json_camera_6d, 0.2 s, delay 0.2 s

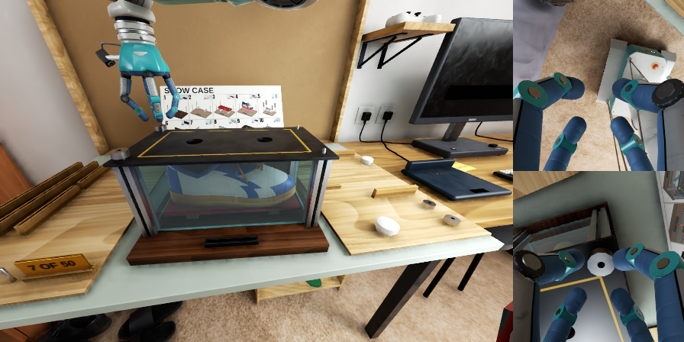R -221 -126 382, -1 88 48, 84 -26 49, 34, tips 0 -24 124, 24 0 123, 0 24 123, -23 0 123. L -435 40 -5, -1 87 49, 1 -49 87, 34, tips 0 24 123, 24 0 123, 0 -24 123, -23 0 123. Base. Head -32 29. Camera 294, 0 -88 -48
{"right": {"position": [-0.221, -0.126, 0.382], "rotation": [-0.549, -0.399, 0.734, 0.836, -0.257, 0.486], "gripper": 0.034, "thumb": [0.000, -0.024, 0.124], "index": [0.024, 0.000, 0.123], "middle": [0.000, 0.024, 0.123], "ring": [-0.023, 0.000, 0.123]}, "left": {"position": [-0.435, 0.040, -0.005], "rotation": [-1.000, -0.010, 0.001, 0.005, -0.488, 0.873], "gripper": 0.034, "thumb": [0.000, 0.024, 0.123], "index": [0.024, 0.000, 0.123], "middle": [0.000, -0.024, 0.123], "ring": [-0.023, 0.000, 0.123]}, "base": [0.000, 0.000, 0.000], "head": [-0.559, 0.501]}

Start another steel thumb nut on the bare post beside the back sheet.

{"right": {"position": [-0.221, -0.131, 0.380], "rotation": [-0.550, -0.399, 0.734, 0.835, -0.258, 0.486], "gripper": 0.034, "thumb": [0.000, -0.024, 0.123], "index": [0.024, 0.000, 0.123], "middle": [0.000, 0.023, 0.123], "ring": [-0.023, 0.000, 0.123]}, "left": {"position": [-0.435, 0.034, -0.007], "rotation": [-1.000, -0.010, 0.001, 0.005, -0.489, 0.872], "gripper": 0.034, "thumb": [0.000, 0.024, 0.123], "index": [0.023, 0.000, 0.123], "middle": [0.000, -0.024, 0.124], "ring": [-0.024, 0.000, 0.124]}, "base": [0.000, 0.000, 0.000], "head": [-0.557, 0.501]}
